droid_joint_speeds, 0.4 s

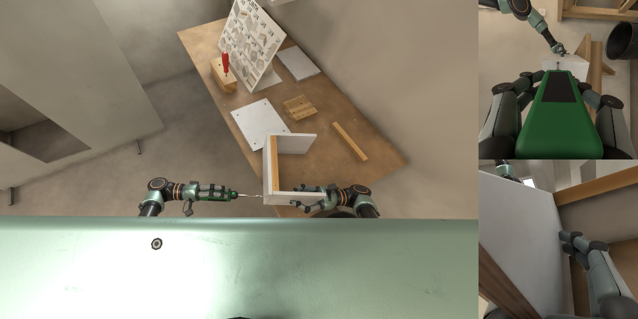R joints -5 21 54 106 -103 -27, 291 -193 80, -3 100 0, 98 3 -22, 6, tips 0 -13 145, 12 7 145, -12 12 146. L joints -10 6 72 94 -95 -118, 294 51 100, -7 -100 -1, 0 1 -100, 35, tips 0 26 145, 12 -26 146, -12 -26 146. Torso joints 806. Base. Camera 112 1 786, 42 0 -91, 1 -100 0

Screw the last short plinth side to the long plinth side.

[0.00, 0.00, 0.00, 0.00, 0.00, 0.00, 1.00, 0.000, 0.000, 0.000, 0.000, 0.000, 0.000, 0.000, 0.000, 0.000, 0.00, -0.02, 0.00, -0.02, 0.01, 0.00, 0.84, 0.000, 0.000, 0.000, 0.000, 0.000, 0.000, 0.000, 0.000, 0.000, 0.000, 0.000, 0.000, 0.000]
